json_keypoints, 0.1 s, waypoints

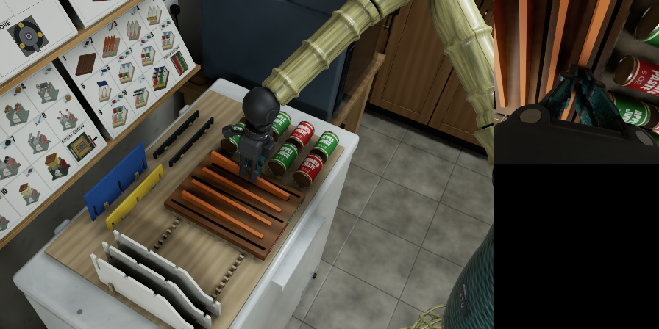R 670 -332 923, 6 2 -100, -39 -92 -4, 9. Camera 600 485 1884, 6 -66 -75, -99 -14 4
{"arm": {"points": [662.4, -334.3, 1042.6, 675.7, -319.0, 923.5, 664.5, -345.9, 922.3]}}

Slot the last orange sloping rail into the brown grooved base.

{"arm": {"points": [659.3, -333.3, 1036.5, 671.0, -322.1, 917.2, 663.2, -340.8, 916.4]}}
